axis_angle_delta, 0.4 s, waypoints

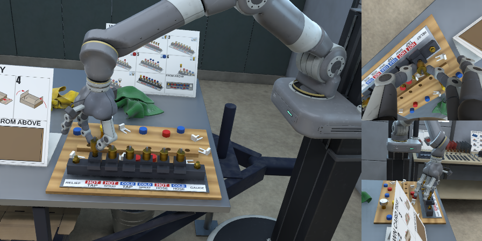R 754 118 132, 7 -9 -99, 69 -72 11, 19, tips 0 -23 175, 30 94 176, 0 20 177, -30 94 176. Camera 699 988 707, -18 -85 -49, -98 15 10

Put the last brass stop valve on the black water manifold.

position: 0.0 0.0 -1.0; rotation: 0.28 -0.96 -0.10 0.1; gripper: 0.5; thumb: 0.0 1.0 -0.3; index: 0.0 0.0 0.0; middle: 0.0 -1.5 -0.6; ring: 0.0 0.0 0.0
